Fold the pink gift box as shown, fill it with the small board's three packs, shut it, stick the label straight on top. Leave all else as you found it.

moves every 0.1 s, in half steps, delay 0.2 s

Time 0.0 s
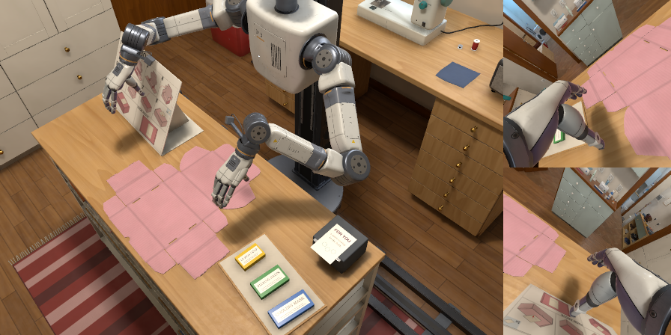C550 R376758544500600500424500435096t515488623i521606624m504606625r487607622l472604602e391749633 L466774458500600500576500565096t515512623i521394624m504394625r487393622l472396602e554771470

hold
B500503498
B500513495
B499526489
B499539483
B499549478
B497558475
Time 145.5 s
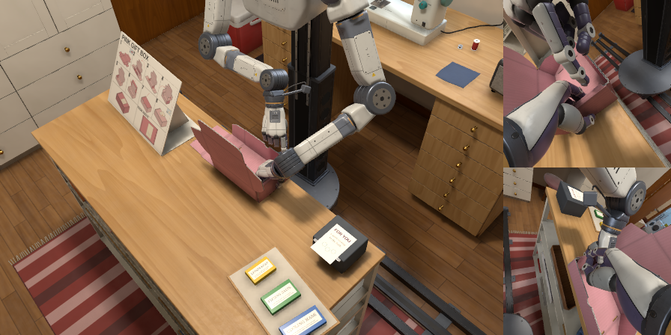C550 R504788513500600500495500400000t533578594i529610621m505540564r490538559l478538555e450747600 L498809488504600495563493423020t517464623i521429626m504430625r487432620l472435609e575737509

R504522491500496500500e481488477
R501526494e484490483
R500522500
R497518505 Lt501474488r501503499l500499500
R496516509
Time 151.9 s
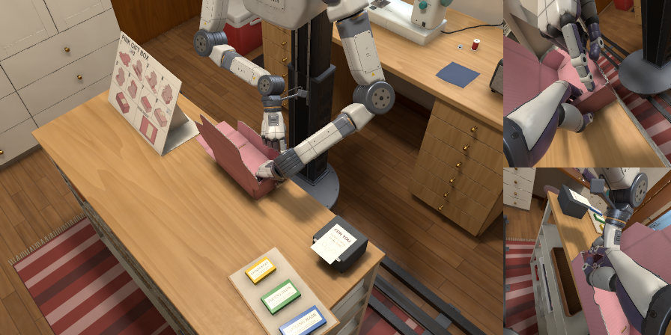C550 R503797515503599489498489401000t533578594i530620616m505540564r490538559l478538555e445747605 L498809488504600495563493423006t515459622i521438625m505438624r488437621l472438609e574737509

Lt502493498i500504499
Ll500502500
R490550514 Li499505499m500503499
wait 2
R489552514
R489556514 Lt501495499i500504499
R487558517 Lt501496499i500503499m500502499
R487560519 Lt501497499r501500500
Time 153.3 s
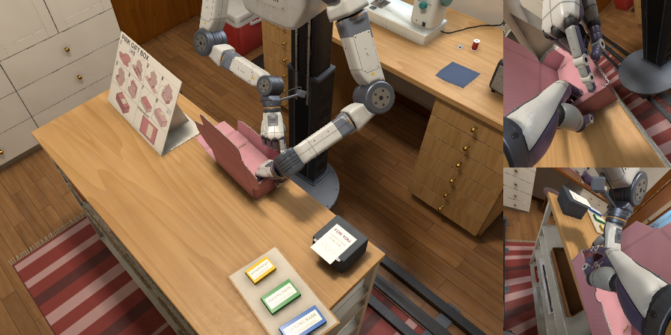C550 R503798516503599487498487401000t533578594i531624614m505540564r490538559l478538555e445748607 L498809488504600494563493423009t515461623i521438625m504437625r488437621l472439610e574737509

Lt501497499
Ri494457513
R490552510i494456513 Lt502490497i500506499m500504499r500501500
R491546508i494457513 Lt503479491i500512496m500507497r500502500l500502499
R493542505i494456513 Lt504470485i499516493m500509496r500503499
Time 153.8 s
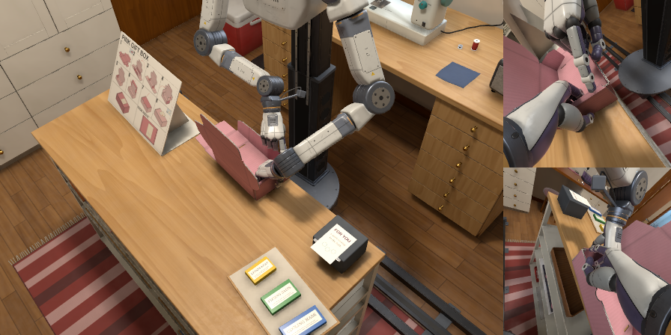C550 R503798516503599487498487401000t533578594i531626613m505540564r490538559l478538555e445748608 L498809488504600494563493423009t515462623i521438625m504437625r488436621l472439610e574737509

R493538503i494457513 Li499515494r500503499
R494534501 Lr500503499
R494532501e508490466 Ll501501500
R494530501
R494528503
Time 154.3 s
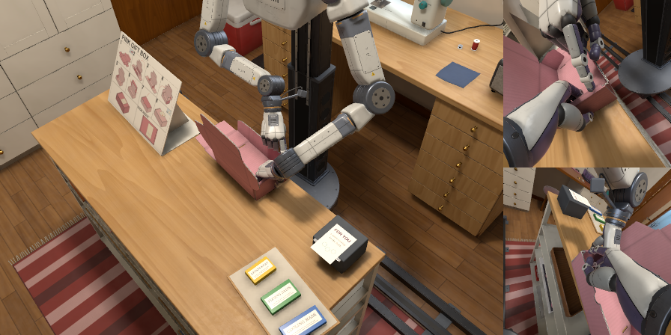C550 R503797515503599489498489401000t533578594i530620616m505540564r490538559l478538555e446748606 L498809488505600494563493423004t515459622i521440625m503439624r487439621l472440609e574737509

R495530505i496464508
R495532507i496464508
hold
Ri497465507
Ri497465507
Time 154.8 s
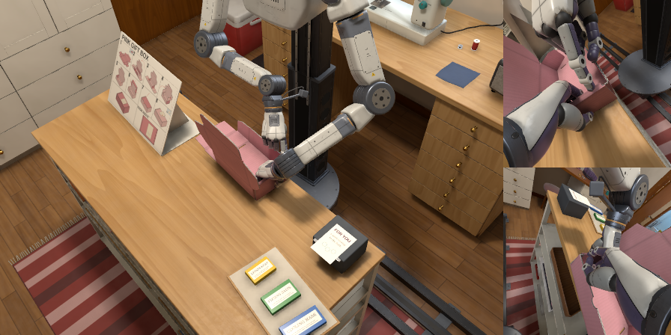C550 R504795514502600491497491400000t533578594i528615619m505540564r490538559l478538555e446747603 L498809487504600495563493423004t515458622i521440625m503439625r487439621l472440609e574737509

Lt504476488i499514495l500502500
R492542514 Lt503479491i499512496m501506498r500501500
R491548516i497465506 Lt503482492i500510496m501505498
R490554520 Lt503484493
R490558520i498465506 Lt502485494i500508497
R490560520i498465507 Lt502486495m500504499
R488564521i498465507 Lt502487495i499507498
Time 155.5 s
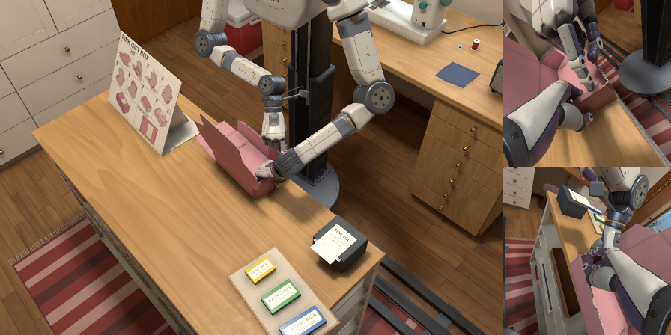C550 R504795514502599490497490401000t533578594i528615619m505540564r490538559l478538555e446747603 L498809487504600494563493423004t516459623i521440625m504439625r487438621l472440610e574737509

R488566523
R488568521 Li500506498
R490570520 Lt502487495m500503498l500501500
R489570518
R489568518
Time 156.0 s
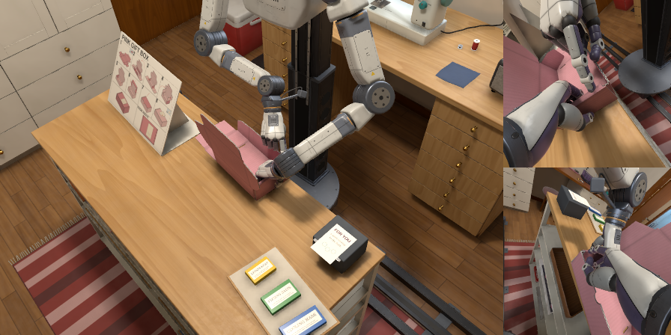C550 R503797515503599487497487401000t533578594i531622615m505540564r490538559l478538555e445747606 L498809488504600494563493423005t516460623i521440625m504439625r487439621l472440609e574737509

hold
Ri492452517
R488552512i491450518
hold
Ri491450519
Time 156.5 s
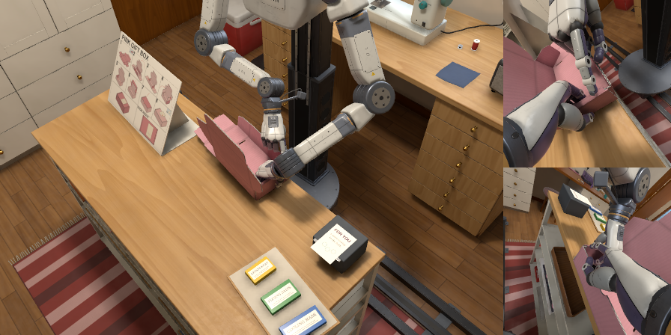C550 R503800516503599487498487401000t533578594i534632608m505540564r490538559l478538555e446748608 L498809487504600494563493423005t516460623i521440625m504439624r487439621l472441610e574737509

hold
R487548509i491450519 Lt503478490i499510496m500505498
R489540506532502508500i491450519 Lt504471485i499514495m500507497r501502500
R489534504534502508500
R490528502i491450519 Lt504471485m501508497r500503499l501502499
